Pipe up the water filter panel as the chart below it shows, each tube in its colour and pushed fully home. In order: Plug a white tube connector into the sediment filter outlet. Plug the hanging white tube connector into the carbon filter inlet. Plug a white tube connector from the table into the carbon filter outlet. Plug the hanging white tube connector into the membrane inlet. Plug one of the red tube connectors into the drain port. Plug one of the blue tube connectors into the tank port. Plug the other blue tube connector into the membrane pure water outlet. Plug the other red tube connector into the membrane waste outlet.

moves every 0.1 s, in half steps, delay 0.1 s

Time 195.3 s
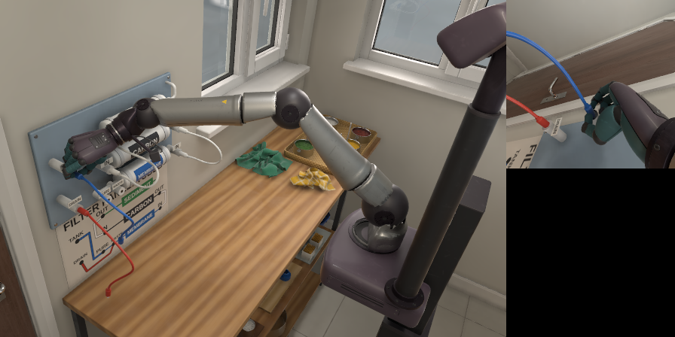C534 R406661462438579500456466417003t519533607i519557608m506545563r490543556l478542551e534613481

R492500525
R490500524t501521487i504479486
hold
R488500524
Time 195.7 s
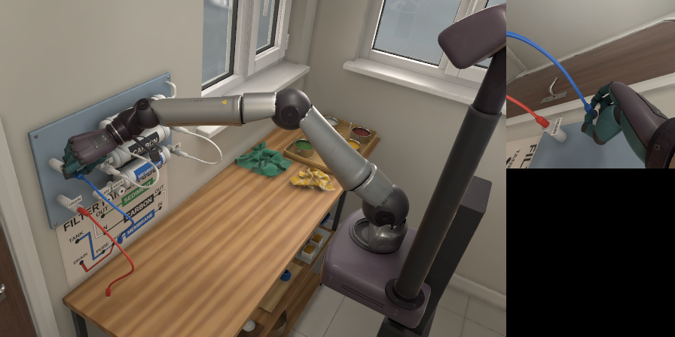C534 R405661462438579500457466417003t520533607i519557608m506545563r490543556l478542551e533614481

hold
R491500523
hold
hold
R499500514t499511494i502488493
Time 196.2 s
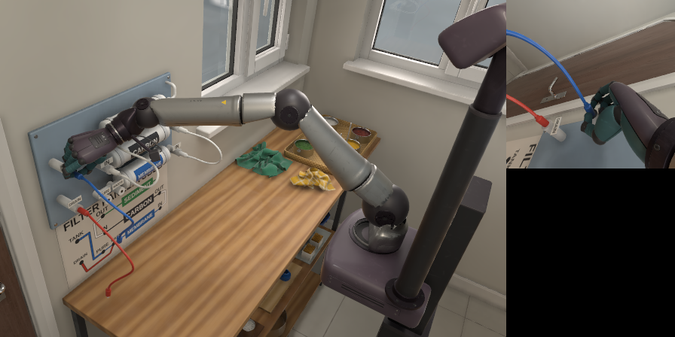C534 R405661462438579500457466417002t521534606i519557609m506545563r490543556l478542551e533614481

R507498506t500499500i500499500
R510498500t500497500i499502500
R513498497t500495501i499503500
R512500494t498489500i498511499m500499503r500499502l500499501
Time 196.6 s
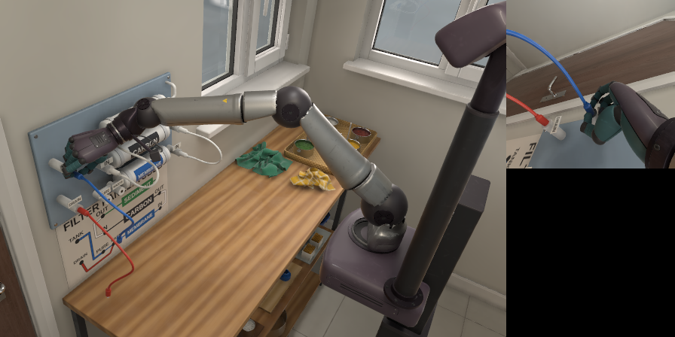C534 R406660463438579501455466417006t521532606i519561610m506545563r490543556l478542551e534612481

R511496496t497493500i498511498m500500506r500500504l500500503
R515484495498500502500t497496500m500500506r500498506l500499504
R525470498496500501500t498500500i499502499m500500506r500499503
R544456494490504500500i500499500m500499505r500497504l501497504
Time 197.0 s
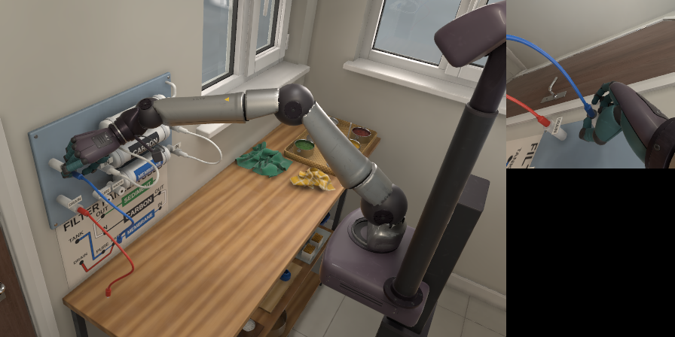C534 R407659462438578501455465418019t519524606i517572608m506544569r490542561l478541555e536611481

R566450488482506498500t499500500i500498500m500499504r500498503l501498503
R589444477470510497500r500499503l501499503e581434521
R608448469462512497500r500500502e597430526
R617456463458514495500m500500501l500500501e603434523
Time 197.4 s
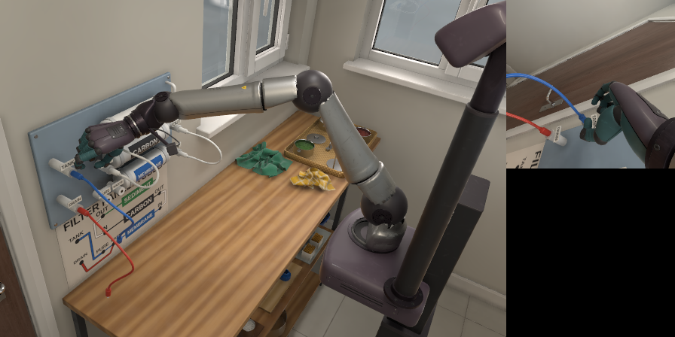C534 R418651459438578493452456424017t517524606i517570608m506543574r490540564l479539558e545602482

R621468462457516492500r500501501l500500501
R622486468457518490500
R622506478457520490500
R620530494459522489500
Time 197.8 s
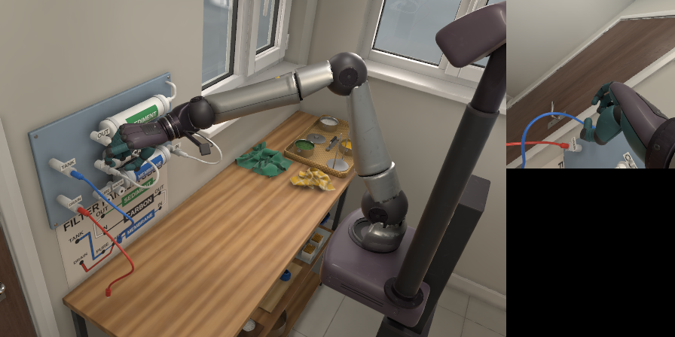C534 R438646452440577480443440443017t517524606i517570608m506543574r490540566l479539559e563591485

R620550507460524487500
R613568519464524486500
R606582528468526487500
R594594538470528487500
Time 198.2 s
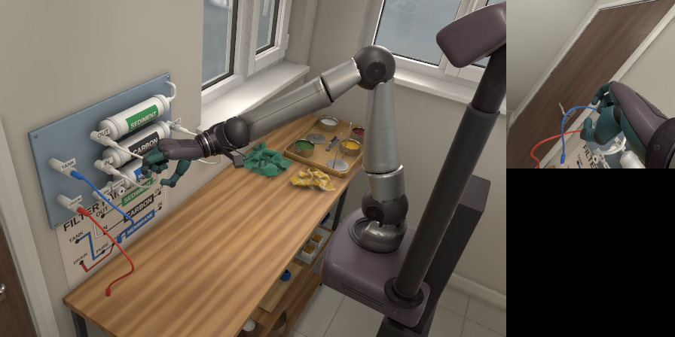C534 R458655453441575470433434466017t517524606i517570608m506543574r490541566l479539559e577585483

R581602543472530488500
R559606546473532486500
R535608547471532485500
R502604546471534483500
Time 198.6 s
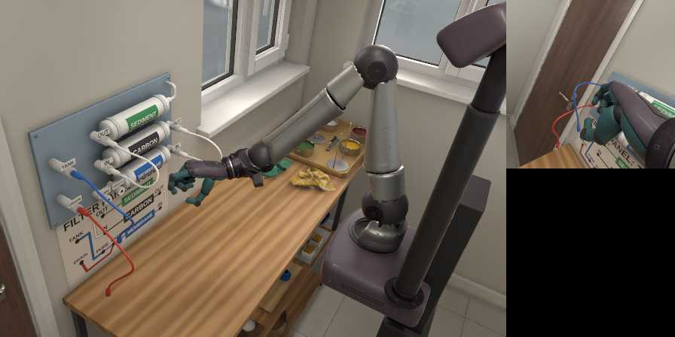C534 R471672460441574468424436490017t517524606i517570608m506543574r490541566l479539559e578585483

R474600543473536484500
R442592538475536484500
R418586535475536484500
R401580529476536486500
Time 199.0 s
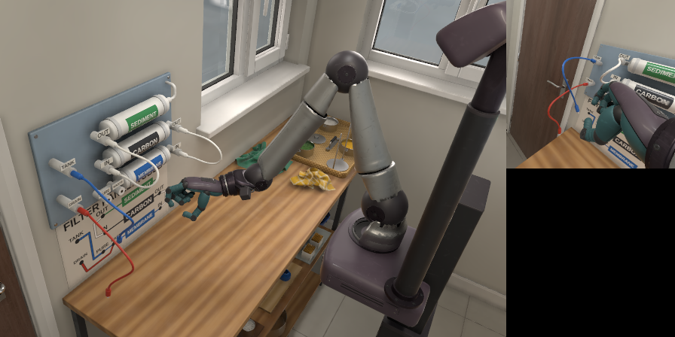C534 R465689467442574467419444517017t517524606i517570608m506543574r490541566l479539559e565592491

R392574523478536487500
R395566513480532489500
R405556505483528492500
R423542495489520495500
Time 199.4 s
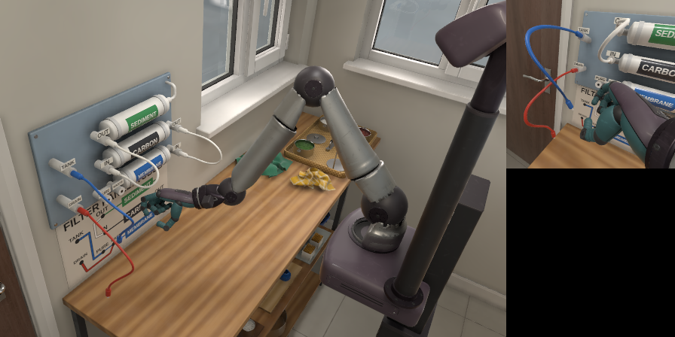C534 R447702471441575469421454540017t517524606i517570608m506543574r490541566l479539559e548604493

R445528490493514496500
R466514488
R481506492
hold
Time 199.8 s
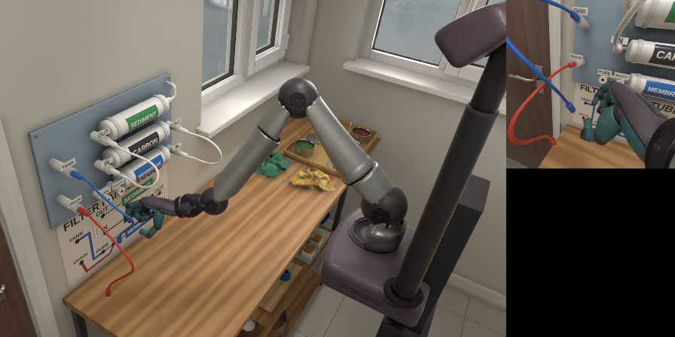C534 R437708469441575470423458548017t517524606i517570608m506543574r490541566l479539559e539611490

hold
R500498500
hold
R502498500
hold
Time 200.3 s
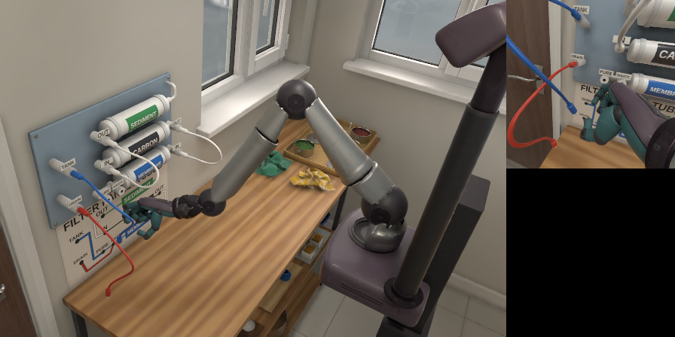C534 R436708469440575470423458548017t517524606i517570608m506543574r490541566l479539559e538612490

hold
R494500488500500502500
R483502474499498504500
R474504461499496504500
R471506456
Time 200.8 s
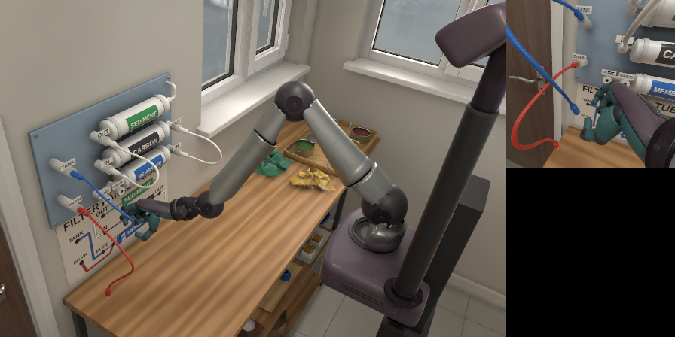C534 R434708466440574470423457547017t517524606i517570608m506543574r490541566l479539559e537612489

R475506464
R484506472
R491502484
R496500491
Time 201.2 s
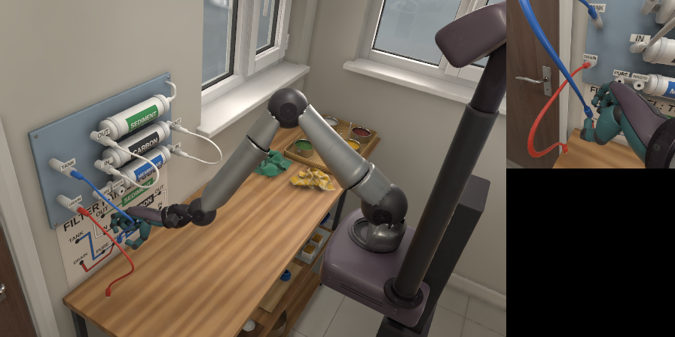C534 R430710460440573469423456547017t517524606i517570608m506543574r490541566l479539559e533616486

hold
hold
R502498500
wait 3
R502498500502498500500t500505500i500495500
R502498498
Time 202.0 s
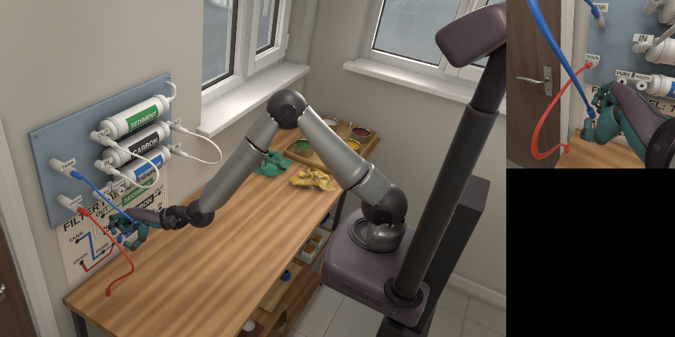C534 R429710460440573469423456547017t517524606i517570608m506543574r490541566l479539559e533616485

Ri501495500
Rt500502500i501495500
Ri501495500
Rt500502500i500495500
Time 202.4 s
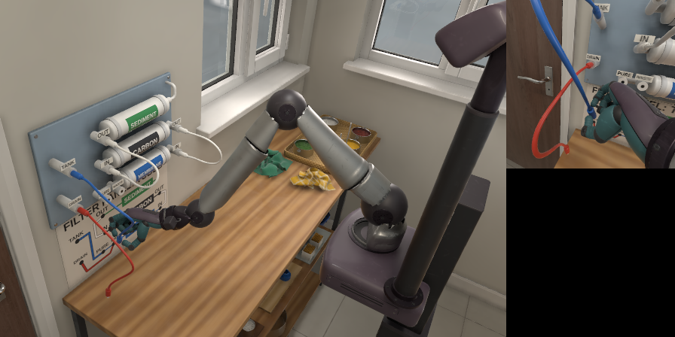C534 R429710459440574469423456546009t517529606i518564608m506543574r490541566l479539559e533616485

Rt500503500i500495500
Rt500504500i500495500
Rt500504500i501495500
Rt501504498i501496497m500500499r500500499l500500499
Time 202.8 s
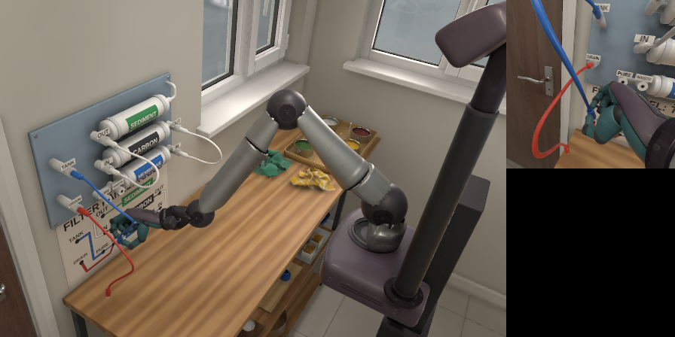C534 R429710459440574469423456546004t517532607i518559608m506543574r490541566l479539559e533616485

Rt501509495i502491494m500500497r500500497l500500498
Rt502514492i503487491l501500497
Rt501513493m500500497r500500497
Rt501515492i503485491m500500497r500500497l501501497
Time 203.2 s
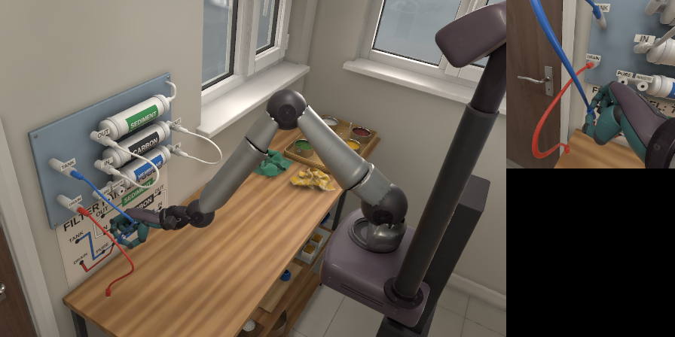C534 R429710459440574469423456546003t518533607i518558608m507543572r490541563l479539558e533616485

Rt500511494i502489494m500500497
Rt500507496i501492496m500500497r500500497l500500498
Rm500500497r500500497l500500498
Rm500500497l500500498
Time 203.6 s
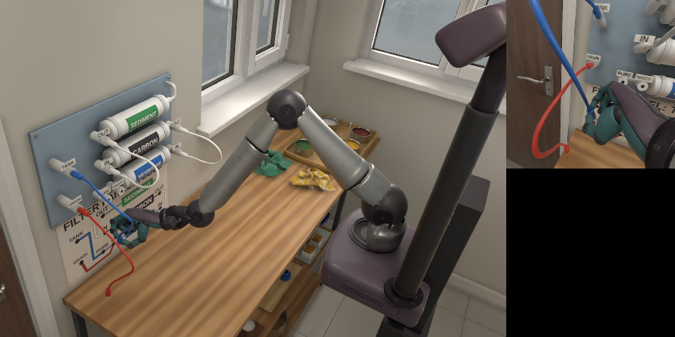C534 R429710459440574469423456546003t518533607i518558608m507543568r490541560l479540555e533616485

R509496506502498502500t500509495i502490494m500500497r500501498l500501498
R516492518507496506500i502489494m500500497r500501498
R525488532512492511500m500501498l500501499
R533484542517488516500t501510495m500501498r499501499l500501499
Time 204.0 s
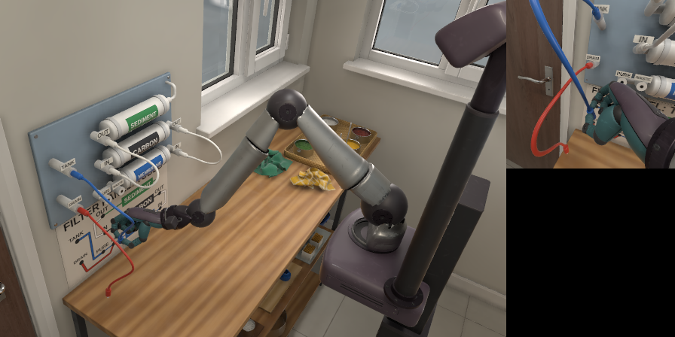C534 R430710460439573469423455544003t518533607i518558608m507543565r491541558l479540552e533616485

R538482548522484519500
R542482551528482523500
R540484548529480525500t501511494i503488493m500501500r500501499
R537486545531478527500t501513493i503486492
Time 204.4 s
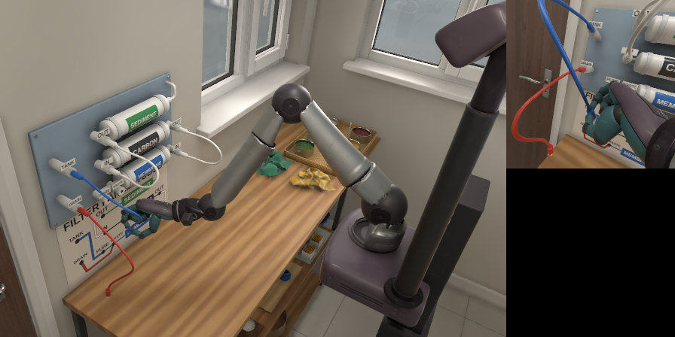C534 R435707468434571474425442532003t518533607i518558608m507544563r490542557l478541551e536615491

R534486540531476527500t501515491i502484490r500501499
R529486535531476527500t502517491i500483489
R525482532531476527500t503519489i503481486
R522474528531478527500t503521488i503479485
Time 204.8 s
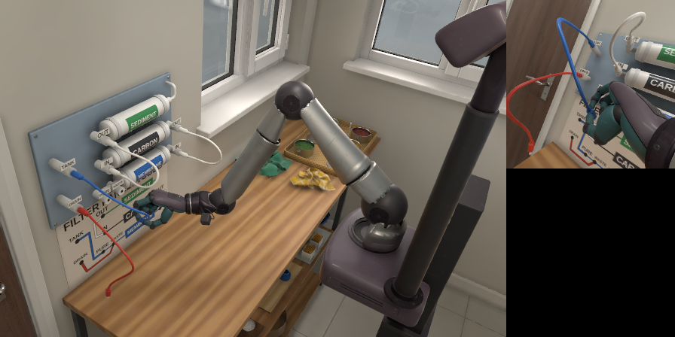C534 R441704475427564477432427510003t517533606i520558609m507545563r490543556l478541551e538615497

R515462526533480528500t503521487
R508446520533482528500
R494436519533484528500t501517490i503483488m500500499l500501499
R476434517529486525500t501513493i503487492m500500498r500501499
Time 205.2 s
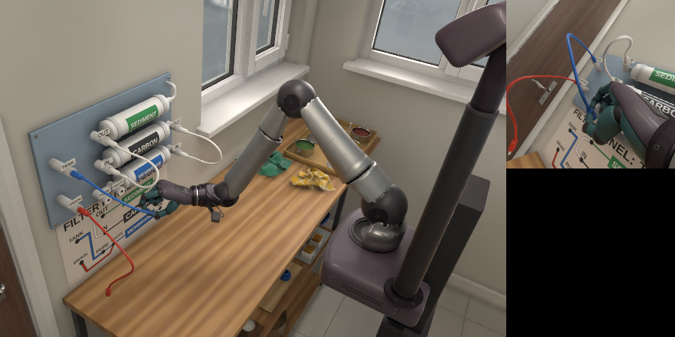C534 R443699480420557480445418487003t518533607i519558609m507545563r490543556l478541551e540615499

R461446518524490520500t500509495i501490494m500500499
R456466515i502490494
R462484512507498506500
R473494508503500503500
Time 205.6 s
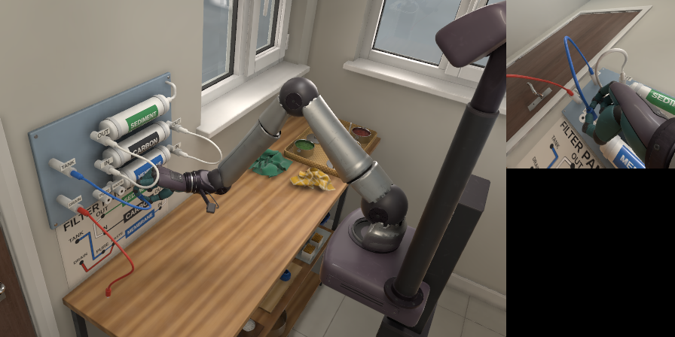C534 R437689483415550482456415471003t518533607i518558609m507545562r490544555l478542550e540614498

hold
R496498501
hold
Rt500511495i502489494m500500501r500500501
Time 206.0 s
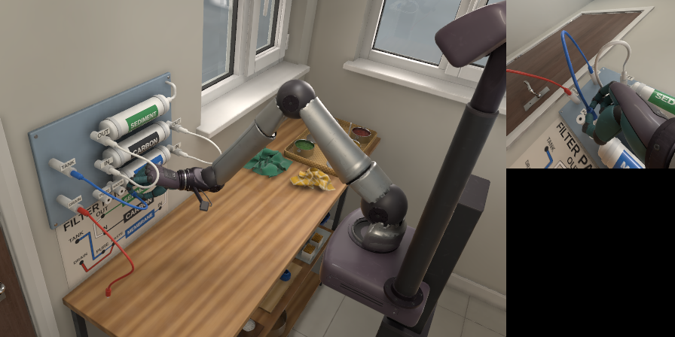C534 R433689484414549483457415469003t518533607i518558609m507545562r490544555l478542550e539615498

hold
hold
R498502498502494502500
R495508493503488507500
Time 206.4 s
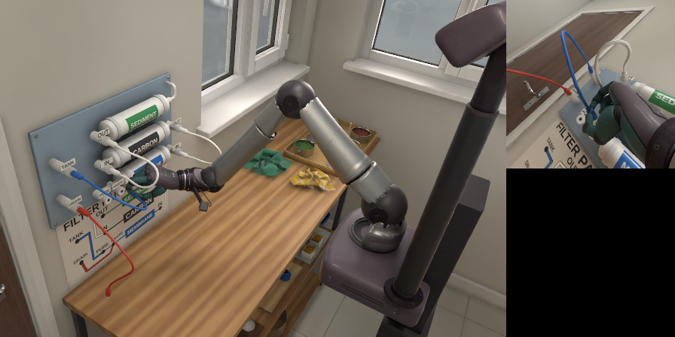C534 R433689483414549483457415470003t518533607i518558609m507545563r490543556l478542550e539615498

R490514490504482509500
R489518485504478509500
R487518485506476510500
R487520483506474510500
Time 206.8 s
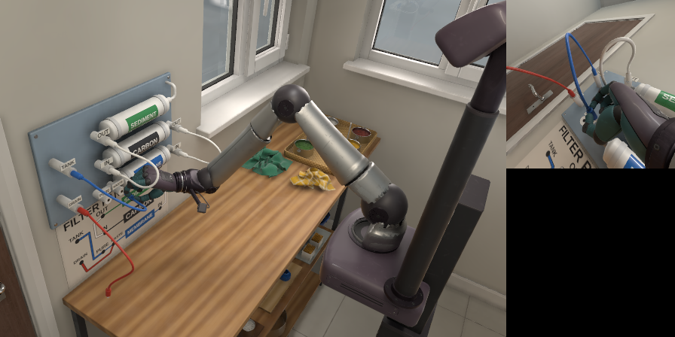C534 R431691482414546477464414464003t518533607i518558609m507545563r490543556l478542550e536620499

R486520482506474512500
R485518484506476512500
R484516488504478509500
R485512493503482507500
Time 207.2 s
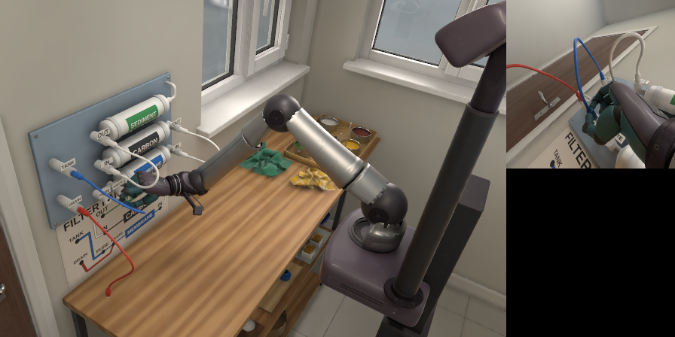C534 R428694478416542466475414457003t518533607i518558609m507545563r490543556l478542550e532628500

R486508497
R489502502502494502500
R493498505
R497498505
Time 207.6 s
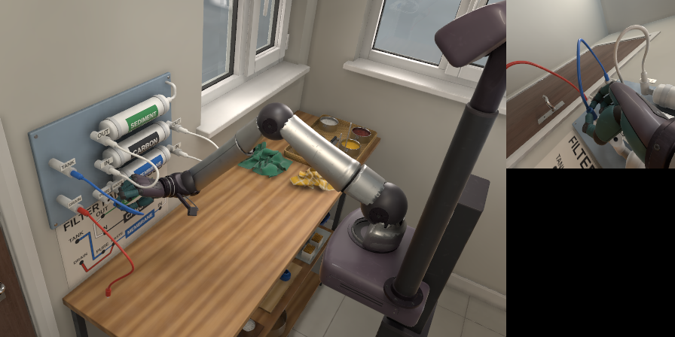C534 R425696477418540459481414454003t518533607i518558609m507545563r490543556l478542550e529633500

hold
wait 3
R502496500
R500496502500502502500
hold
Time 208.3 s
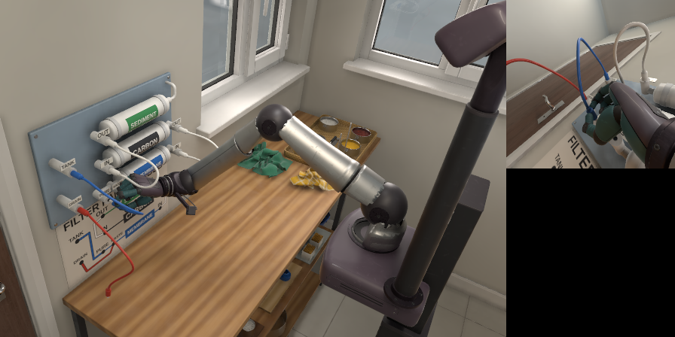C534 R424696478418540459481414453003t518533607i518558609m507545563r490543556l478542550e528634500

R500498502
R499498504
R499498504500500500500
R499498504
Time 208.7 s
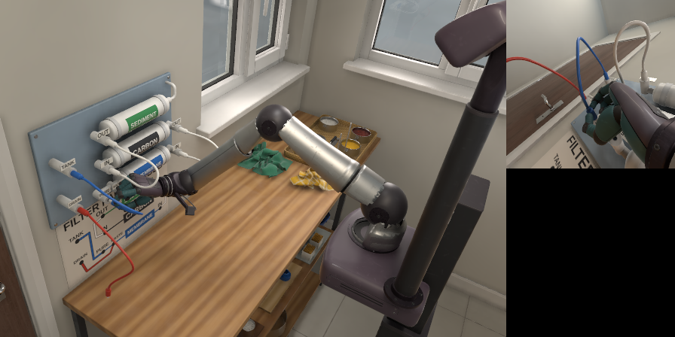C534 R424696478417539460481413453003t518533607i518558609m507545563r490543556l478542550e528634500

R497498503
hold
R499498504
Rt501512494i503487493
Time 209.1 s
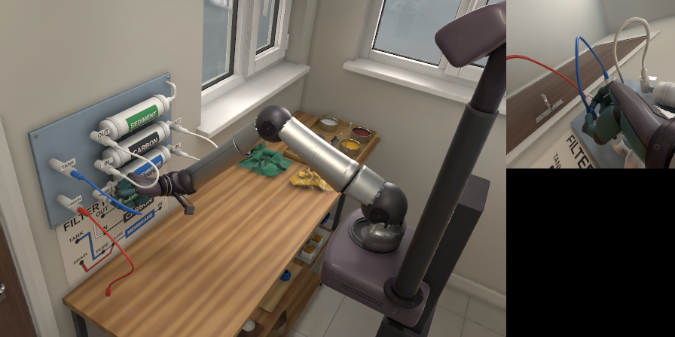C534 R423696478417540460481414453003t518533607i518558609m507545563r490543556l478542550e528635500

Rt501513493i503486492
Rt501514492i503486491
R502498500t500511494i502489493r500500499
hold
